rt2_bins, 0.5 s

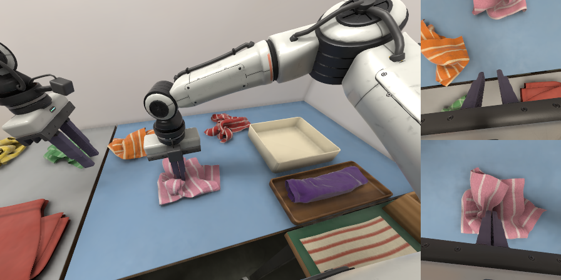R 442 -5 37, 0 0 -100, 0 -100 0, 2. L 511 230 118, 0 -14 -99, -100 2 -1, 30. Base. Head -15 42. Camera 151 -22 438, 72 -19 -67, -26 -97 0

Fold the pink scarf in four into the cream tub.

0 121 128 118 128 128 128 255 128 128 128 128 128 128 195 128 128 128 128 128
